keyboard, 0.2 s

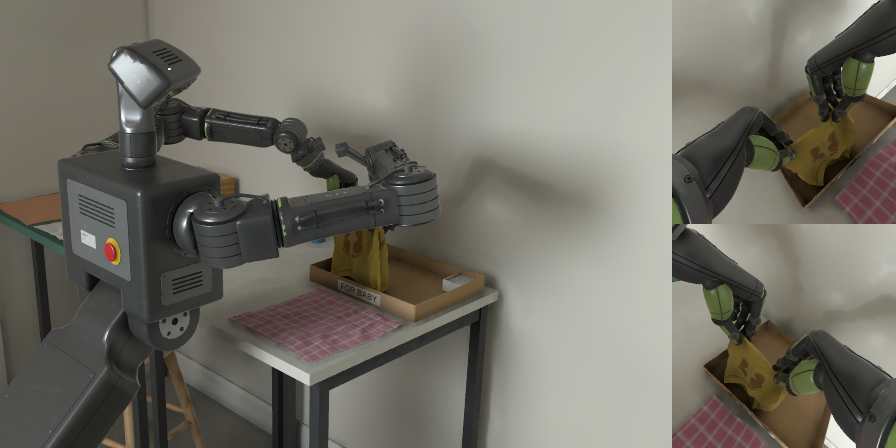R 95 588 1797, -23 96 15, 48 -2 88, 0, tips 15 38 125, 24 51 126, 4 53 127, -13 48 122, -28 49 109. L 32 588 1869, 15 97 -20, -88 4 -47, 1, tips 18 -36 125, 21 -53 126, 3 -52 126, -13 -47 122, -28 -49 109. Base. Camera 753, 1 31 95, 100 -2 0

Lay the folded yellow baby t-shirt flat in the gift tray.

R> d5 f6 w5 k1 L> d5 f7 w4 j1 x1
